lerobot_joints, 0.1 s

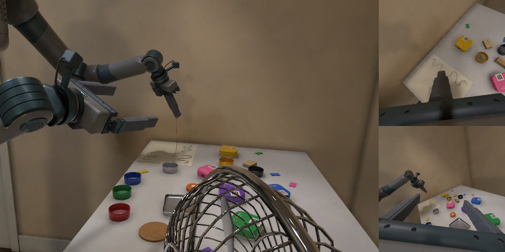R joints -22 16 16 138 -100 56 -25, 434 -184 337, 68 72 -15, 62 -67 -40, 128. L joints 28 35 -29 101 19 -90 53, 675 374 187, 45 22 -86, 43 -90 0, 0. Torso joints 874. Base. Camera 380 -888 478, 26 93 -26, 97 -26 4
{"right_j1.pos": -22.4, "right_j2.pos": 15.9, "right_j3.pos": 15.9, "right_j4.pos": 137.8, "right_j5.pos": -100.0, "right_j6.pos": 56.3, "right_j7.pos": -25.0, "right_grip.pos": 100, "left_j1.pos": 27.8, "left_j2.pos": 34.7, "left_j3.pos": -29.1, "left_j4.pos": 101.0, "left_j5.pos": 19.1, "left_j6.pos": -89.7, "left_j7.pos": 53.0, "left_grip.pos": 0, "t1.pos": 874.3, "forward.pos": 0.0, "left.pos": 0.0, "turn_left.pos": 0.0}

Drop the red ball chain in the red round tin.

{"right_j1.pos": -22.5, "right_j2.pos": 15.9, "right_j3.pos": 15.9, "right_j4.pos": 137.8, "right_j5.pos": -100.0, "right_j6.pos": 56.3, "right_j7.pos": -25.1, "right_grip.pos": 100, "left_j1.pos": 30.8, "left_j2.pos": 35.4, "left_j3.pos": -28.3, "left_j4.pos": 105.8, "left_j5.pos": 21.5, "left_j6.pos": -96.9, "left_j7.pos": 53.4, "left_grip.pos": 0, "t1.pos": 874.6, "forward.pos": -0.1, "left.pos": -0.1, "turn_left.pos": 0.0}
